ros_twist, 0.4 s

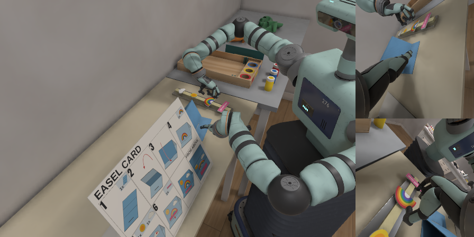R 360 -369 53, 0 0 -100, -71 70 0, 31, tips 13 9 91, 13 69 91, 5 37 62. L 419 -95 31, -1 5 -100, -24 97 5, 24, tips 46 -87 62, 22 -120 82, 4 -129 86. Base. Camera 690 540 737, -15 -74 -65, -98 20 0

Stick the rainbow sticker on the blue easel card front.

right_twist: {linear: {x: -0.009, y: -0.005, z: -0.046}, angular: {x: 0.00, y: 0.00, z: -0.01}}
right_gripper: {position: 0.031}
right_thumb: {thumb_x: 0.000, thumb_y: 0.000, thumb_z: 0.000}
right_index: {index_x: 0.000, index_y: 0.000, index_z: 0.000}
right_middle: {middle_x: 0.000, middle_y: 0.000, middle_z: 0.000}
left_twist: {linear: {x: 0.000, y: 0.000, z: 0.000}, angular: {x: 0.00, y: 0.00, z: 0.00}}
left_gripper: {position: 0.024}
left_thumb: {thumb_x: 0.000, thumb_y: 0.000, thumb_z: 0.000}
left_index: {index_x: 0.000, index_y: 0.000, index_z: 0.000}
left_middle: {middle_x: 0.000, middle_y: 0.000, middle_z: 0.000}
cmd_vel: {linear: {x: 0.000, y: 0.000}, angular: {z: 0.000}}
